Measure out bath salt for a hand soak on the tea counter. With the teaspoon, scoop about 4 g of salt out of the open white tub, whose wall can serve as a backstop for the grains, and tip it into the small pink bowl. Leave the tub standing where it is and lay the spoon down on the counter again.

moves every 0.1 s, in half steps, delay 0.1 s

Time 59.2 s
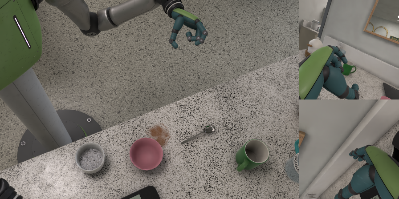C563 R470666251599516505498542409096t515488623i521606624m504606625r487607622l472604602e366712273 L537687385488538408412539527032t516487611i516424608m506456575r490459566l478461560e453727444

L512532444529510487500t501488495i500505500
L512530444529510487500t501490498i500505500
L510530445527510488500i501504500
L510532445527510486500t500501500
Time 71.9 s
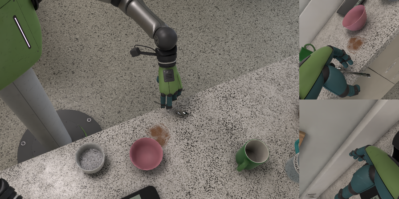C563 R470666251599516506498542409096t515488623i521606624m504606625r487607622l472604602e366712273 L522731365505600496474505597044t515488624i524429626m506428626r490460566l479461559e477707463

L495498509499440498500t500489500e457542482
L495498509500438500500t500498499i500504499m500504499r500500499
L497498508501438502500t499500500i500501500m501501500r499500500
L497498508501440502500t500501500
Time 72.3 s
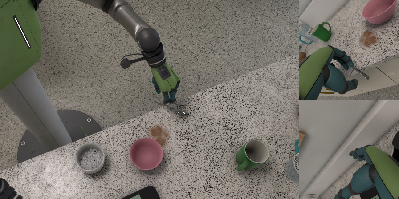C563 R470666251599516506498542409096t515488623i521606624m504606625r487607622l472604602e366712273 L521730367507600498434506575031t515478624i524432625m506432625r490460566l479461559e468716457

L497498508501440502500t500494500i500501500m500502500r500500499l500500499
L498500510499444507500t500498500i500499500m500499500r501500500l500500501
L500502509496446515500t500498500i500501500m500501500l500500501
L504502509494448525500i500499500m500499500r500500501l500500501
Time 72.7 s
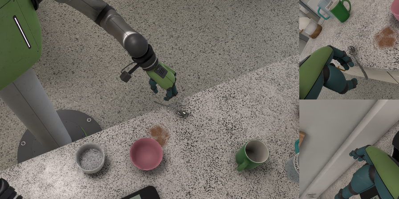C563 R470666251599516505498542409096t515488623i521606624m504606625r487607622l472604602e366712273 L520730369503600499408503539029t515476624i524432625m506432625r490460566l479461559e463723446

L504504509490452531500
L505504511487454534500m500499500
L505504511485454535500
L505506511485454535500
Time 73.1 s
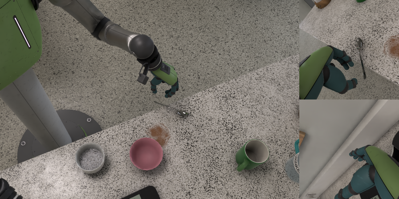C563 R470666251599516505498542409096t515488623i521606624m504606625r487607622l472604602e366712273 L520731371481597487402482504029t515476624i524431625m506431625r490460566l479461560e462727434

L504506514485454535500
L504504514485456535500e518494496
L503506512485456535500e544474550
L504506514485454535500e545468567
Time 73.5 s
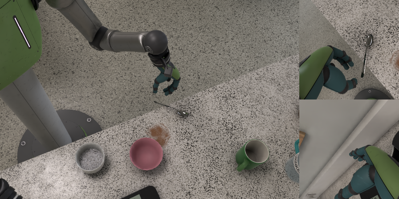C563 R470666251599516506498542409096t515488623i521606624m504606625r487607622l472604602e366712273 L520731373464587466414455475029t515476624i524431625m506431625r490460566l479461560e466726433

L504506514485454535500e529476551
L501506513483454536500e513484534
L501508513483456536500e502492523
L502510510481462535500e495496522
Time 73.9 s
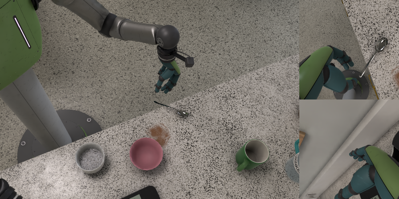C563 R470666251599516506498542409096t515488623i521606624m504606625r487607622l472604602e366712273 L520732375458571443443431456029t515476624i524431625m506431625r490460566l479461560e469722441

L503514507477468532500e491496528
L503520503472478530500e487494534
L504526498464490527500e485494535
L505530496459496525500e484494533
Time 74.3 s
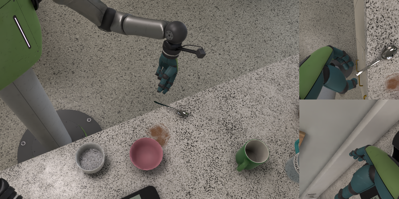C563 R470666251599516506498542409096t515488623i521606624m504606625r487607622l472604602e366712273 L521735375458547422471412463029t515476624i524431625m506431625r490460566l479461560e467721448

L506530495458498523500e484502514
L505530491461500522500
L499526487464500518500
L494518483474500511500
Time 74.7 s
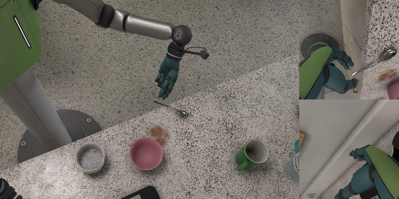C563 R470666251599516506498542409096t515488623i521606624m504606625r487607622l472604602e366712273 L522740373453514413488401491029t515476624i524431625m506431625r490460566l479461560e463723447

L490512478486500508500
L489506474493500503500
L488502477498500501500
L491500484
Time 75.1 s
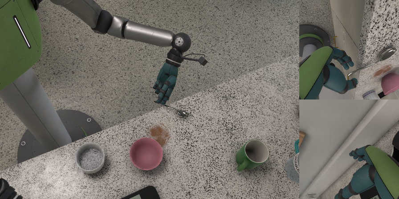C563 R470666251599516505498542409096t515488623i521606624m504606625r487607622l472604602e366712273 L520742368453501412493400502029t515476624i524431625m506431625r490460566l479461560e461725444

L496500491
L498500495
L499500498
hold
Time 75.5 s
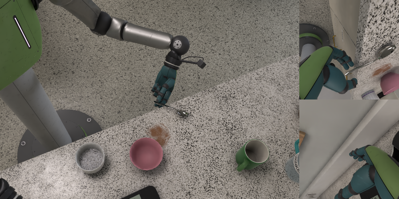C563 R470666251599516506498542409096t515488623i521606624m504606625r487607622l472604602e366712273 L519742366453502412493400501029t515476624i524431625m506431625r490460566l479461560e461725443

hold
L499502498
L498504496t500497500i500502500m500503500
Lt500495500i500505500m500505500
Lm500505500
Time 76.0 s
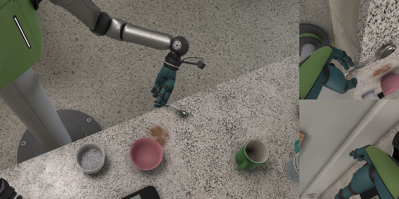C563 R470666251599516506498542409096t515488623i521606624m504606625r487607622l472604602e366712273 L518742366453502412493400501025t515473624i524433625m506434625r490460566l479461560e461725443

Lt500496500i500505500m500505500
Lt500496500i500505500m500505500
Lt500496500i500505500m500505500
Lt500496500i500505500m500505500
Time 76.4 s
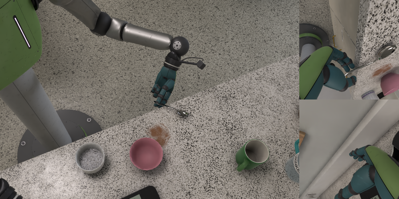C563 R470666251599516506498542409096t515488623i521606624m504606625r487607622l472604602e366712273 L518742366453502412493400501013t515468624i524440625m506440625r490460566l479461560e461725443

Lt500496500i500505500m500505500
Lt500496500i500505500m500505500
Lt500496500i500505500m500506500
Lt500496500i500506500m500505500
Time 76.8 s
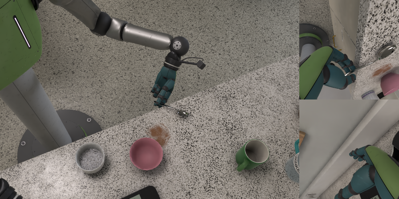C563 R470666251599516506498542409096t515488623i521606624m504606625r487607622l472604602e366712273 L518742366453502412493400501003t515464624i524446626m506446626r490460566l479461560e461725443

Lt500496500i500504500
Lt500498499i499502499m500502499
Lt501492497i499503498m499504497r500500498l500500498
Lt501487495i498505497m499506496r500500497l501500497
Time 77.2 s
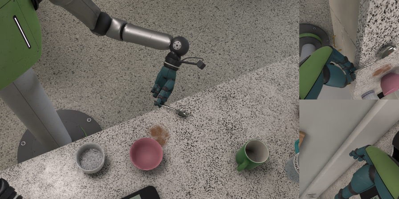C563 R470666251599516506498542409096t515488623i521606624m504606625r487607622l472604602e366712273 L518742366453502412493400501000t515462624i524449625m506449625r490460566l479461560e461725443

Lt501486495m499507497
Li499505498r500500497l501499497
Li499505498m500507497r500500497
Lr500500497l500500498
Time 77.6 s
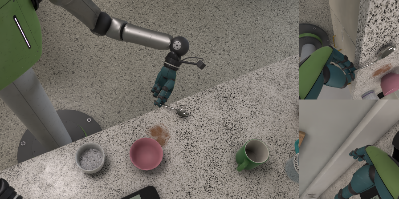C563 R470666251599516506498542409096t515488623i521606624m504606625r487607622l472604602e366712273 L518742366453502412493400501000t515461624i524449625m506449626r490460562l479460556e461725443

Lr500500497l500500498
hold
Lr500499497l500499498
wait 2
L500496500r499499498l500499498
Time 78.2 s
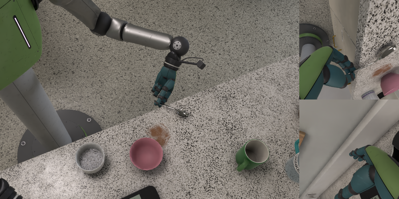C563 R470666251599516506498542409096t515488623i521606624m504606625r487607622l472604602e366712273 L518742366453502412493400501000t515461624i523449625m507449625r491459558l479459553e461725443

L498490501
L499478503
L499468503m498507496r500498499
L497456499500502500500
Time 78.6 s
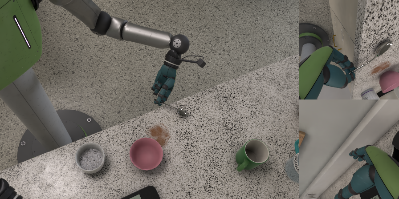C563 R470666251599516506498542409096t515488623i521606624m504606625r487607622l472604602e366712273 L518738366453502412493400501000t516461624i524449625m507450625r490458556l478458551e461725444

L492448497501502502500e514488518
L480446494502502505500e517482529
L469448490506504508500e523476536
L457452482509506511500e525476532
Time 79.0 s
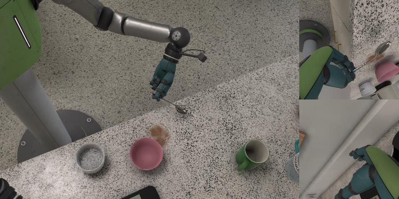C563 R470666251599516506498542409096t515488623i521606624m504606625r487607622l472604602e366712273 L514726365451503413497400499000t516461624i524448625m505450625r490457556l478458551e465721449

L446458476513508514500e527474527
L433462468514510518500e530476519
L429466464515510519500e534474513
L426468461518510520500e538476503
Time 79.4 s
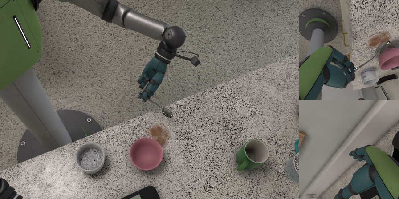C563 R470666251599516505498542409096t515488623i521606624m504606625r487607622l472604602e366712273 L500718358445506417509401487000t516461624i524448625m505450625r490457556l478458551e472716454

L427470460518510520500e537486486
L428468457518510520500t500487495m500505497e541482479
L428468456519510522500e541488469
L430470457517510523500e539488461
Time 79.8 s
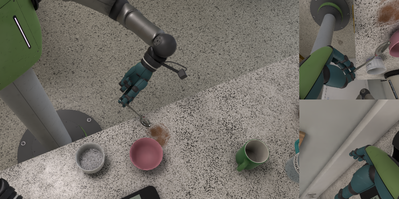C563 R470666251599516505498542409096t515488623i521606624m504606625r487607622l472604602e366712273 L484711349438509422523407472000t516461624i524448625m505450625r490457556l478458551e480712450

L431472454516512521500e541488453
L433472453518512520500e534494443
L434472451518510520500e535492441
L433474449518510520500t499488496e531492438
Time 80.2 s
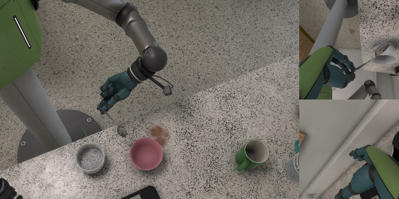C563 R470666251599516505498542409096t515488623i521606624m504606625r487607622l472604602e366712273 L468705339431508428534416457000t515461624i524448625m505450625r490457556l478458551e489710438

L436476450516510521500e531488436
L441478452516510521500e521492434
L448480457514508518500
L455484463513506514500
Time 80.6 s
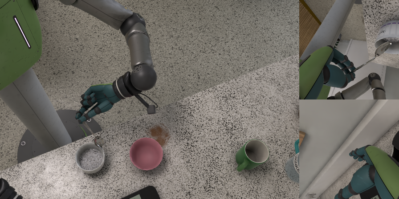C563 R470666251599516505498542409096t515488623i521606624m504606625r487607622l472604602e366712273 L455700329425506434542428445000t515461624i524448625m505449625r490457556l478458551e493709424

L465488470509506511500e517484464
L478492481506504508500e528472483
L491496489504502505500e522478495
L496500495e510490498
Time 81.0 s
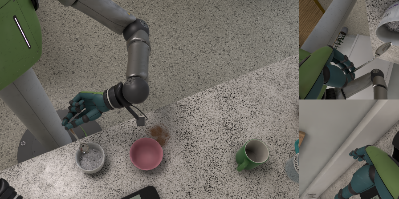C563 R470666251599516505498542409096t515488623i521606624m504606625r487607622l472604602e366712273 L449698324422505437545434439000t515461624i524448625m505449625r490457556l478458551e497705418

L499500498
hold
hold
L500508500
L500518500499498498500
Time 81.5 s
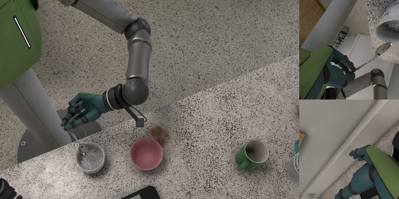C563 R470666251599516506498542409096t515488623i521606624m504606625r487607622l472604602e366712273 L449699324422505437545434439000t515461624i524448625m505449625r490457556l478458551e497705418

L500532500498498496500
L501544502498498495500t498488495
L500548500498498495500
L500544500498498496500
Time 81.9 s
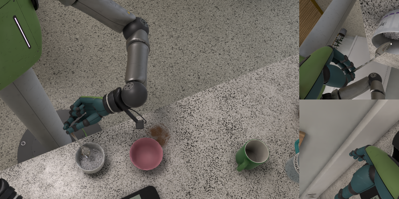C563 R470666251599516506498542409096t515488623i521606624m504606625r487607622l472604602e366712273 L449707324424507436544432441000t515461624i524448625m505449625r490457556l478458551e495707421

L502538499
L502528499
L502522499
L502518499499500498500
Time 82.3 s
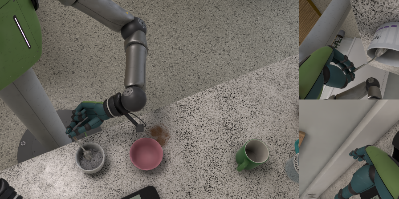C563 R470666251599516506498542409096t515488623i521606624m504606625r487607622l472604602e366712273 L449714324424507435543432441000t515461623i524448625m505449625r490457556l478458551e494709422

L501514497496500495500
L503512497494498492500
L503510497491498491500
L504510498490500491500
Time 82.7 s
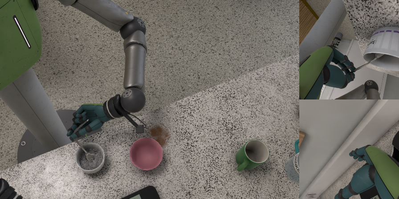C563 R470666251599516506498542409096t515488623i521606624m504606625r487607622l472604602e366712273 L450717323425508434540427445000t514461623i524448625m505449625r490457556l478458551e493709423

L504510498491500491500
L505508496491500491500
L504508494490500491500
L503510497489500490500
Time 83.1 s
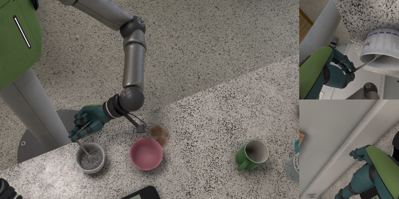C563 R470666251599516506498542409096t515488623i521606624m504606625r487607622l472604602e366712273 L451719322425508434535420451000t514461623i524448625m505449625r490457556l478458551e493709424

L503510497489500490500
L503510497489500490500
L500510500488502488500
L498508505485502487500
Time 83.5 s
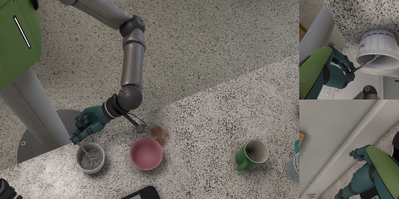C563 R470666251599516506498542409096t515488623i521606624m504606625r487607622l472604602e366712273 L451722322425509434528414458000t514461623i524448625m505449625r490457556l478458551e492709426

L497506508482502484500
L495504509481504482500
L495504509478506481500
L496506511478506481500
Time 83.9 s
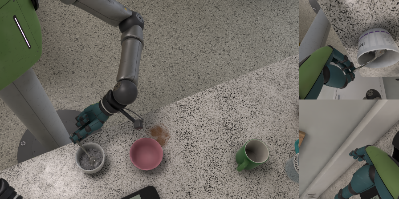C563 R470666251599516506498542409096t515488623i521606624m504606625r487607622l472604602e366712273 L450723324425509435515406471000t514461623i524448625m505449625r490457556l478458551e491709431

L498506514478508479500
L498506514476510480500
L499506512474510481500
L500504511474508481500
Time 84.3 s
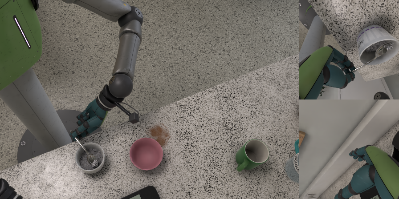C563 R470666251599516506498542409096t515488623i521606624m504606625r487607622l472604602e366712273 L450724327422508439499401488000t514461623i524448625m505449625r490457556l478458551e490709437

L500498511477508484500
L500492511480508485500
L498488510484506488500
L496486511488504492500
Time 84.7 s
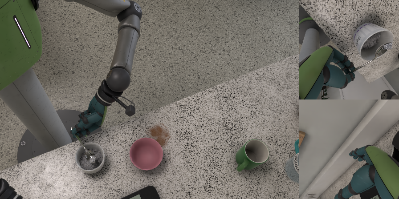C563 R470666251599516506498542409096t515488623i521606624m504606625r487607622l472604602e366712273 L449723329419508442487401504000t514461623i524448625m505449625r490457556l478458551e489708443

L497488508491502495500
L498494505
hold
hold
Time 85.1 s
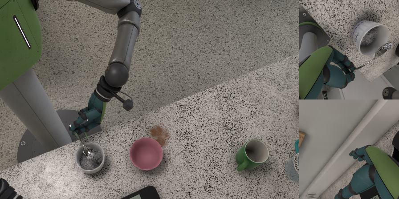C563 R470666251599516506498542409096t515488623i521606624m504606625r487607622l472604602e366712273 L449721330419508442485402508000t514461623i524448625m505449625r490457556l478458551e489707445

hold
hold
L500498500
hold
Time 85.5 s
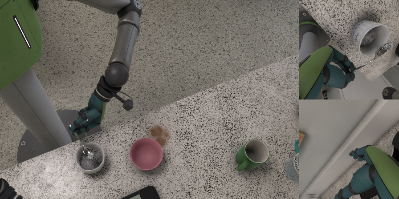C563 R470666251599516506498542409096t515488623i521606624m504606625r487607622l472604602e366712273 L449721330419508442485401508000t514461623i524448625m505449625r490457556l478458551e489707444

L498498501503500501500
L498496501509498505500
L496490500516496512500
L494486501523494518500
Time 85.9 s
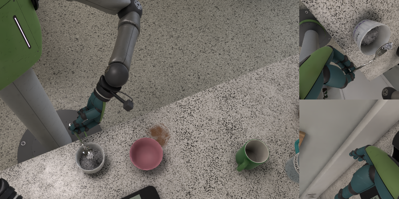C563 R470666251599516505498542409096t515488623i521606624m504606625r487607622l472604602e366712273 L448720330419508441489401501000t514461623i524448625m505449625r490457556l478458551e490707443

L494486501529494520500
L495486498529494520500
L495484494529492520500
L497486493529492522500
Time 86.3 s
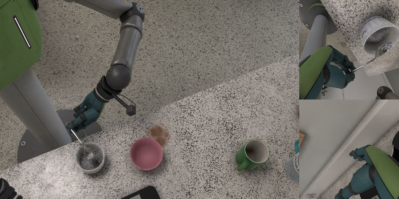C563 R470666251599516505498542409096t515488623i521606624m504606625r487607622l472604602e366712273 L447717330421509439505402479000t514461623i524448625m505449625r490457556l478458551e493707437

L499488492528494523500
L500490491528494525500
L500492489528492525500
L501494488528492523500
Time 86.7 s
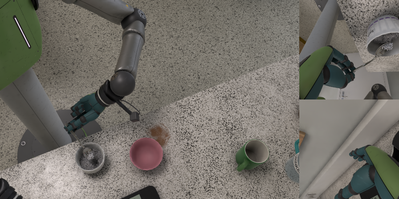C563 R470666251599516505498542409096t515488623i521606624m504606625r487607622l472604602e366712273 L447714328423509436524412459000t514461623i524448625m505449625r490457556l478458551e494707430

L505496487526494524500
L508500488526496524500
L506504489522496521500
L505508491518498516500
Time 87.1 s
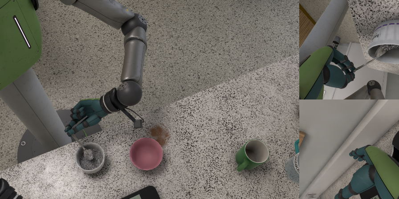C563 R470666251599516505498542409096t515488623i521606624m504606625r487607622l472604602e366712273 L448714325424508435540427445000t514461623i524448625m505449625r490457556l478458551e494708425

L506512493
L505512496
L505512496496500495500
L505510496492500492500
